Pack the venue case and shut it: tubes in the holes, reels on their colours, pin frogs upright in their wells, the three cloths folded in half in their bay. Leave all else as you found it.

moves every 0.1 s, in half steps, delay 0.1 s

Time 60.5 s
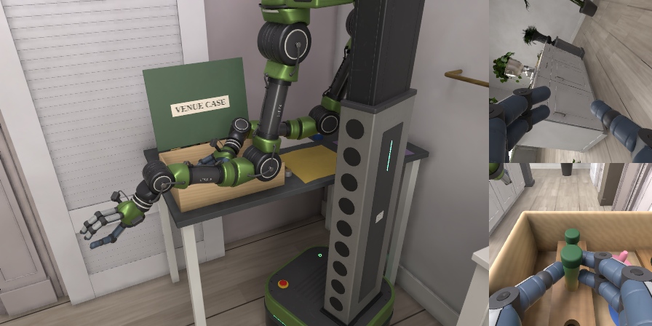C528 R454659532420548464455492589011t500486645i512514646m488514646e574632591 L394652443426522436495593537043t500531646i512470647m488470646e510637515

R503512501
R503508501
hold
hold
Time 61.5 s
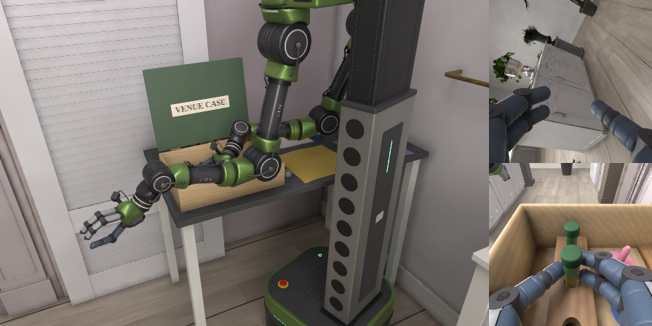C528 R454662532420548464455492589013t500486645i512515646m488515647e574632591 L394652443426522436495593537043t500531646i512470647m488470646e510637515

Rt500496500i500504500m500504500
Rt500487500i500512500m500511500
Ri500510500
hold
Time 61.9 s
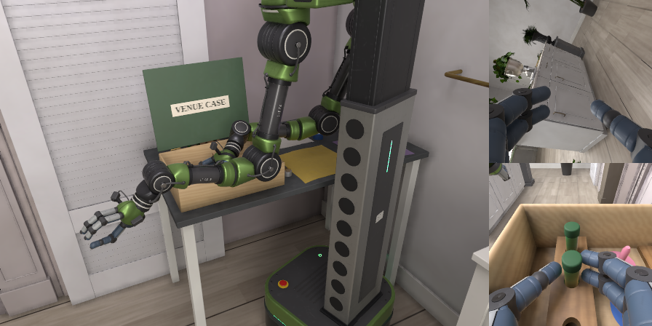C528 R454662532420548464455492589024t500480645i512521646m488520647e574632591 L394652443426522436495593537043t500531646i512470647m488470646e510637515

hold
hold
hold
R511492503
R520482506
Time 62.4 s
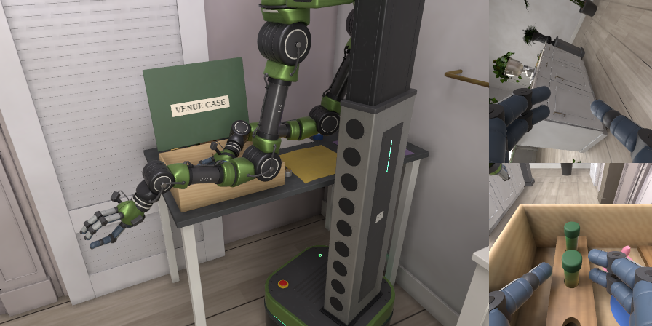C528 R454662532420548464455492589039t500471645i512528646m488528647e574632591 L394652443426522436495593537043t500531646i512470647m488470646e510637515

R538466517
R555452530498500501500
R572442545496502500500
R581438561492506502500
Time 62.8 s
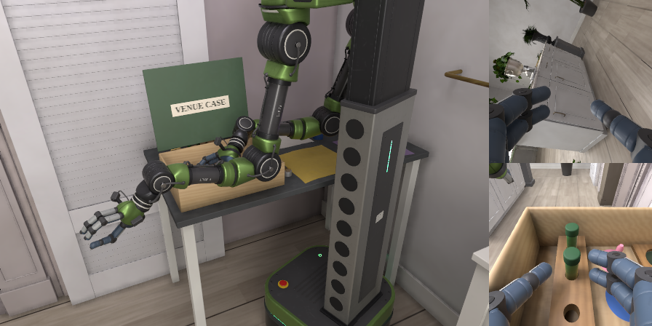C528 R459657535420548464455492589039t500471645i512528646m488528647e580634592 L394652443426522436495593537043t500531646i512470647m488470646e510637515

R582438574488508503500
R583444583486510504500
R580454590488512503500
R580464594490516503500
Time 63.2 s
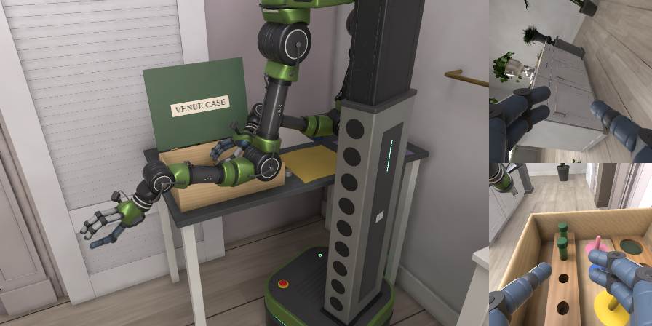C528 R473647546418545464458497591039t500471645i512528646m488528647e595638598 L394652443426522436495593537043t500531646i512470647m488470646e510637515

R581476596494518501500
R585486598498520501500
R585492598500520500500
R583496599501524502500
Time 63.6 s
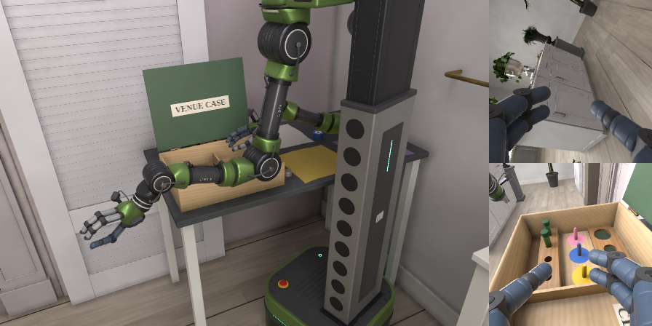C528 R487642562415543470467501594039t500471645i512528646m488528647e612640601 L394652443426522436495593537043t500531646i512470647m488470646e510637515

R580496601500526500500
R575498604500528500500
R571498609500528500500
R563500612501528502500
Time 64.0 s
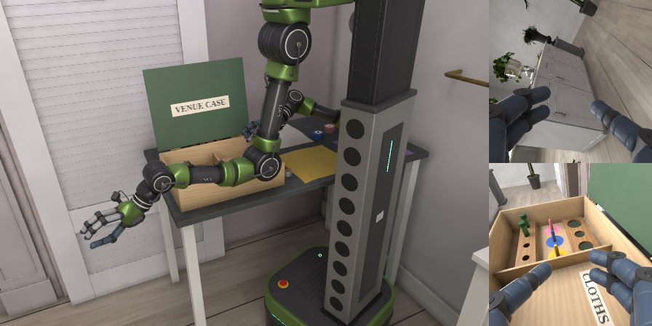C528 R500641580411543482481501598040t500471645i512528646m488528647e630638598 L394652443426522436495593537043t500531646i512470647m488470646e510637515

R556502616501530502500
R548504618500530500500
R539506623500532500500
R529508625500530500500
